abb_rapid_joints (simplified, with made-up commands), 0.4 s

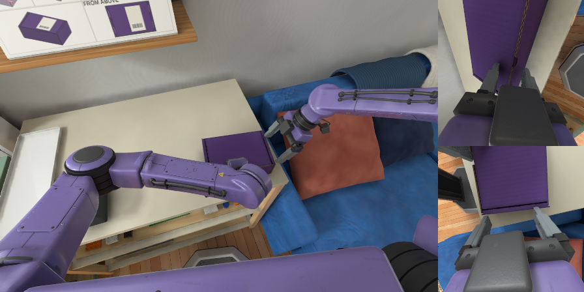R joints 128 55 28 108 -32 -54 -64, 459 -231 857, -4 43 -90, 99 12 1, 94. L joints 69 5 84 110 -100 -128 62, 391 -80 845, 58 4 -82, -81 -5 -58, 50. Torso joints 716. Base. Head -6 57. Camera 118 -7 1419, 54 -6 -84, -11 -99 0
T_ROB_R: MoveAbsJ [127.7,54.5,28.4,108.3,-32.1,-54.0,-63.6], v10, fine, tool0;
T_ROB_R: g_MoveTo 93.7;
T_ROB_L: MoveAbsJ [68.5,4.7,84.4,110.0,-100.4,-128.0,61.9], v10, fine, tool0;
T_ROB_L: g_MoveTo 49.9;
Set_torso [716.2];
Set_base [0.0,0.0,0.0];
Set_head [-6.0,57.1];

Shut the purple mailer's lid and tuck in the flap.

T_ROB_R: MoveAbsJ [126.8,53.5,28.6,107.6,-31.4,-54.5,-63.2], v10, fine, tool0;
T_ROB_R: g_MoveTo 93.9;
T_ROB_L: MoveAbsJ [68.1,4.9,84.3,109.7,-101.2,-127.2,61.1], v20, fine, tool0;
T_ROB_L: g_MoveTo 49.8;
Set_torso [717.1];
Set_head [-6.1,56.9];
